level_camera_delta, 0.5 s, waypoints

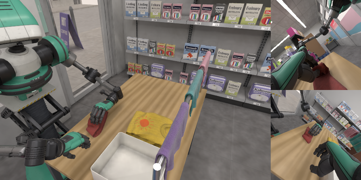R -250 569 420, 7 98 16, 38 -17 91, 35, tips 15 22 124, 21 72 125, 4 72 125, -13 72 121, -27 75 110. L -234 620 643, -36 71 -60, 35 70 62, 4, tips 15 -40 122, 21 -58 125, 4 -58 125, -12 -54 122, -28 -56 109. Base. Camera 666, -1 55 84, 100 2 0

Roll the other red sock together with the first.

R500500500500500500499t500500500i500500500m500499500r500499500l500500500 L497505494506499497496t500497499i500503499m500501499r500498500l500498500 B500500500
